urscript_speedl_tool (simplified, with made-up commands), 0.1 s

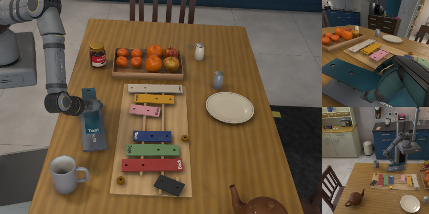R -203 944 1098, -13 79 59, 98 1 20, 31, tips 13 8 105, 13 67 105, 5 38 53. Base. Camera 1027, 3 64 77, 100 -5 0

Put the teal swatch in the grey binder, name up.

speedl(in_tool([-0.004, -0.004, -0.001, 0.01, 0.00, -0.05]), a=5)
rq_move(203)
set_thumb([0.000, 0.000, 0.000])
set_index([0.000, 0.000, 0.000])
set_middle([0.000, 0.000, 0.000])
set_base([0.000, 0.000, 0.00])
